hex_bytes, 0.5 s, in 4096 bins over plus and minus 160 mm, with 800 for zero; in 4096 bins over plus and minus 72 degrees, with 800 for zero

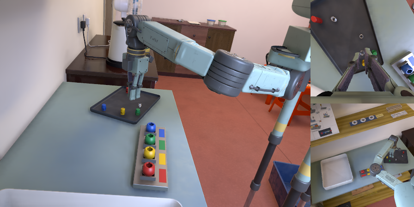R -44 367 819, 0 100 0, 73 0 -68, 11. Camera 440, 5 44 90, 99 -11 0

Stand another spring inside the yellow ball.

4B7CD77987FD7FF672ED8
